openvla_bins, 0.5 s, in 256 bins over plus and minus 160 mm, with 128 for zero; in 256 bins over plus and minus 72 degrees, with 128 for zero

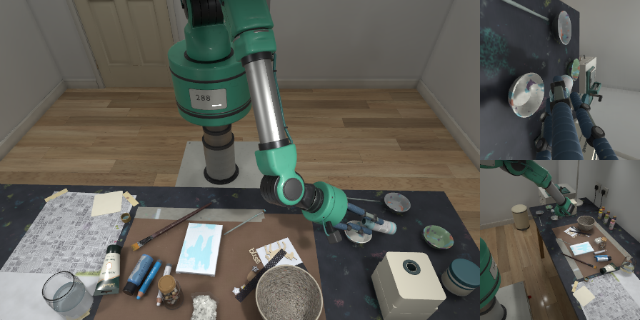R 349 167 806, 85 35 39, 39 -92 -1, 33. Camera 750, -2 -73 -68

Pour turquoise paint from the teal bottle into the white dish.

127 131 131 126 140 116 39
